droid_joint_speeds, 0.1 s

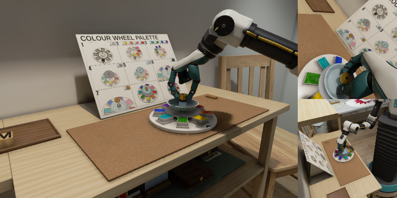R joints 10 11 105 9 -77 5, 494 -287 87, 1 1 -100, 100 -3 1, 22, tips 14 28 124, 24 65 125, 6 66 125, -10 42 56, -22 42 51. Torso joints 386. Base. Camera 317 296 256, 43 -86 -29, -89 -45 -1

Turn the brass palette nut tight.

[0.01, 0.00, -0.03, -0.05, 0.00, 0.21, 0.93, 0.000, 0.000, 0.000, 0.000, 0.000, 0.000, 0.000, 0.000, 0.000, 0.000, 0.000, 0.000, 0.000, 0.000, 0.000, 0.000, 0.000, 0.000, 0.00]
